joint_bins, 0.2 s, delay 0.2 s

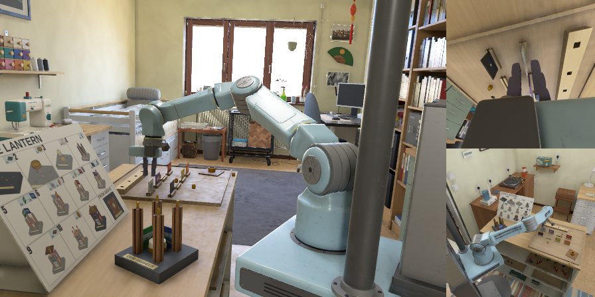R joints 33 67 60 73 -73 85 -118, 676 -39 83, -7 13 -99, 88 47 0, 16. Torso joints 564. Base. Camera -179 821 413, 54 -82 -19, -83 -56 4

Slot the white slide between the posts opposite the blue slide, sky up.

127 131 130 126 124 129 129 57 128 128 128 128
